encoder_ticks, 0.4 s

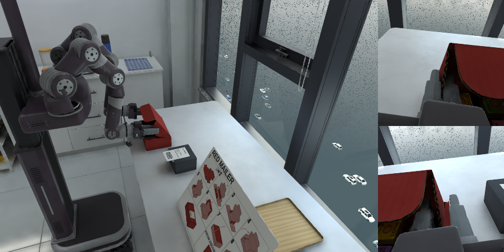R joints -28 54 76 69 25 -97 5, 436 -98 124, 99 4 -17, 5 -100 6, 26. L joints -21 50 84 61 15 -94 1, 445 103 121, 98 -10 -18, -11 -99 -5, 7. Torso joints 792. Base. Camera 226 -1199 838, 29 80 -53, 94 -33 1
1732,2665,2909,2829,2335,943,2100,26,1808,2620,3001,2738,2222,979,2057,7,792,0,0,2048

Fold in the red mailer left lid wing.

1905,2646,2986,2906,2050,806,1915,26,1810,2622,3000,2736,2220,980,2056,6,792,0,0,2048
